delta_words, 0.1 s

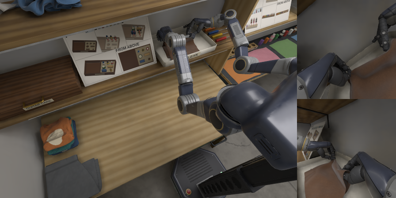R 237 601 868, -63 69 -34, -72 -37 59, 0, tips 15 36 124, 21 48 125, 5 47 126, -12 47 121, -28 103 103. L 94 613 840, -9 88 47, 26 48 -84, 0, tips 16 -38 122, 22 -48 125, 3 -46 125, -13 -47 122, -28 -49 109. Base. Camera 1063, -1 84 55, 100 1 0

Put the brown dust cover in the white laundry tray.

R down 1 away 2 open 1t505537481i498478489m500489493r500500500 L right 0 tipaway 0t503472485i496521489m503508495r500500500l500500500 B500500500
